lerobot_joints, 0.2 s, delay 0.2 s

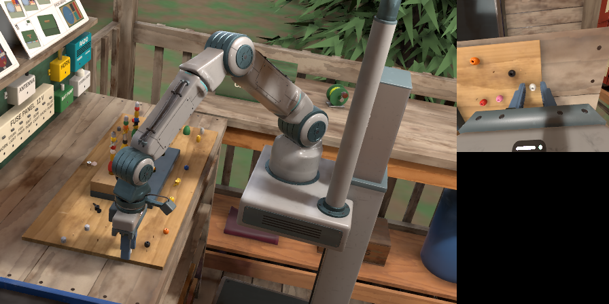R joints -49 47 15 85 -14 51 63, 367 504 25, 0 0 -100, -9 100 0, 30. Torso joints 519. Base. Camera -1 1448 865, 16 -86 -48, -96 -25 14
{"j1.pos": -48.7, "j2.pos": 46.7, "j3.pos": 15.4, "j4.pos": 84.6, "j5.pos": -14.2, "j6.pos": 50.6, "j7.pos": 63.2, "grip.pos": 28, "t1.pos": 518.6, "forward.pos": 0.0, "left.pos": 0.0, "turn_left.pos": 0.0}

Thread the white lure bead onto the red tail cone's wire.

{"j1.pos": -48.7, "j2.pos": 46.8, "j3.pos": 15.4, "j4.pos": 84.6, "j5.pos": -14.3, "j6.pos": 50.6, "j7.pos": 63.3, "grip.pos": 0, "t1.pos": 518.6, "forward.pos": 0.0, "left.pos": 0.0, "turn_left.pos": 0.0}
